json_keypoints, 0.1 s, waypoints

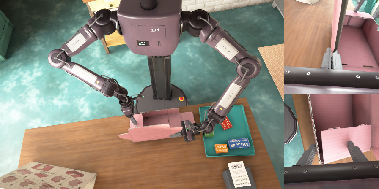R 415 -77 77, 30 32 -90, 91 20 38, 76. L 488 142 53, 22 -89 -41, -97 -25 4, 2. Base. Camera 836 173 1207, -45 -18 -88, -15 98 -12
{"right": {"points": [378.3, -115.8, 184.3, 371.2, -86.5, 58.7, 457.9, -67.8, 94.6]}, "left": {"points": [461.7, 248.6, 102.1, 476.8, 139.3, 53.6, 498.4, 144.9, 52.7]}, "base": [0.0, 0.0, 0.000]}

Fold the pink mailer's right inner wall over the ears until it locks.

{"right": {"points": [383.0, -105.3, 174.0, 373.6, -95.7, 45.5, 455.5, -58.5, 77.8]}, "left": {"points": [460.6, 246.4, 102.2, 476.1, 137.3, 53.5, 495.8, 142.3, 52.8]}, "base": [-0.3, 0.2, 0.000]}
